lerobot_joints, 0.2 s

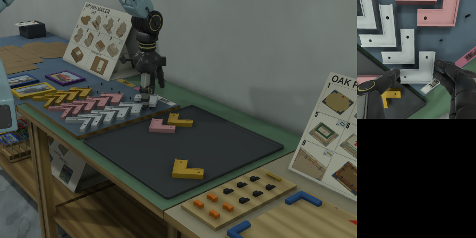R joints -37 51 -7 95 10 34 -35, 665 380 56, 1 1 -100, 51 86 2, 82, tips 0 -53 176, 30 50 178, 0 52 178, -30 113 166. Torso joints 562. Base. Camera 117 -1204 693, 36 85 -40, 92 -39 1
{"j1.pos": -36.8, "j2.pos": 50.6, "j3.pos": -6.9, "j4.pos": 94.8, "j5.pos": 10.3, "j6.pos": 34.4, "j7.pos": -35.4, "grip.pos": 54, "thumb_x.pos": 0.0, "thumb_y.pos": -53.4, "thumb_z.pos": 175.7, "index_x.pos": 30.3, "index_y.pos": 50.5, "index_z.pos": 178.1, "middle_x.pos": 0.0, "middle_y.pos": 51.5, "middle_z.pos": 178.1, "ring_x.pos": -30.3, "ring_y.pos": 112.8, "ring_z.pos": 166.3, "t1.pos": 561.6, "forward.pos": 0.0, "left.pos": 0.0, "turn_left.pos": 0.0}

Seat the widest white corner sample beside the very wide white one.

{"j1.pos": -36.8, "j2.pos": 51.1, "j3.pos": -6.8, "j4.pos": 94.7, "j5.pos": 10.2, "j6.pos": 33.9, "j7.pos": -35.4, "grip.pos": 44, "thumb_x.pos": 0.0, "thumb_y.pos": -49.5, "thumb_z.pos": 175.6, "index_x.pos": 30.3, "index_y.pos": 48.4, "index_z.pos": 178.3, "middle_x.pos": 0.0, "middle_y.pos": 48.8, "middle_z.pos": 178.0, "ring_x.pos": -30.3, "ring_y.pos": 112.8, "ring_z.pos": 166.4, "t1.pos": 561.6, "forward.pos": 0.0, "left.pos": 0.0, "turn_left.pos": 0.0}
